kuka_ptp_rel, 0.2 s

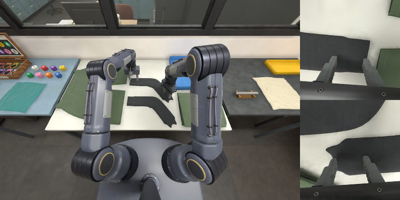R joints -28 51 -27 93 2 43 64, 505 -128 817, 0 0 -100, 83 56 0, 50. L joints -10 68 -8 47 -14 67 12, 655 133 817, 0 0 -100, 1 100 0, 50. Torso joints 474. Base. Head 0 58. Camera 43 0 1474, 53 0 -85, 0 -100 0

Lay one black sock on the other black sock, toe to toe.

R: PTP_REL {A1 0.50, A2 0.93, A3 0.24, A4 -0.20, A5 0.19, A6 -0.80, A7 -0.15}
L: PTP_REL {A1 0.22, A2 0.64, A3 -0.03, A4 0.04, A5 -0.01, A6 -0.72, A7 0.01}
